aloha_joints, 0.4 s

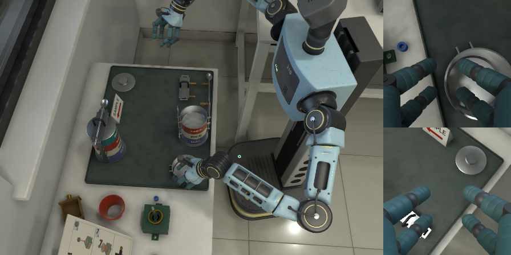R joints 47 72 -30 116 -98 77 -82, 516 -289 236, 50 27 -82, 47 -88 0, 34, tips 19 -25 131, 19 25 131, -19 25 131, -19 -26 131. L joints 36 67 -46 120 -120 59 -71, 510 228 90, 51 -27 -82, -47 -89 0, 21, tips 18 19 131, 19 -19 131, -19 -19 131, -19 19 131. Torso joints 718. Base. Camera 548 710 1260, -8 -50 -87, -99 15 0
[0.625, 1.173, -0.798, 2.087, -2.102, 1.030, -1.234, 0.19, 0.018, 0.019, 0.131, 0.019, -0.019, 0.131, -0.019, -0.019, 0.131, -0.019, 0.019, 0.131, 0.815, 1.264, -0.521, 2.021, -1.711, 1.342, -1.437, 0.30, 0.019, -0.025, 0.131, 0.019, 0.025, 0.131, -0.019, 0.025, 0.131, -0.019, -0.026, 0.131, 0.718, 0.000, 0.000, 0.000]

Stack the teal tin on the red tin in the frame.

[0.578, 1.155, -0.828, 2.051, -2.158, 0.966, -1.238, 0.19, 0.018, 0.019, 0.131, 0.019, -0.019, 0.131, -0.019, -0.019, 0.131, -0.019, 0.019, 0.131, 0.815, 1.263, -0.521, 2.021, -1.712, 1.342, -1.437, 0.30, 0.019, -0.025, 0.131, 0.019, 0.025, 0.131, -0.019, 0.025, 0.131, -0.019, -0.026, 0.132, 0.718, 0.000, 0.000, 0.000]
